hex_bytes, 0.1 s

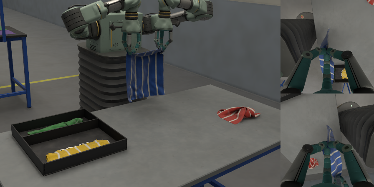R -32 344 1526, 1 100 1, 15 -1 99, 2, tips 0 -7 146, 7 6 146, -9 5 147. L 124 345 1642, -1 100 0, 90 1 -43, 1, tips 0 7 146, 7 -7 146, -7 -6 147. Base. Camera 655, 1 34 94, 100 -4 0

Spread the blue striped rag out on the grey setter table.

800800800800800800CA2800800800800800800800800800800800800800800800C9D800800800800800800800800800800800800
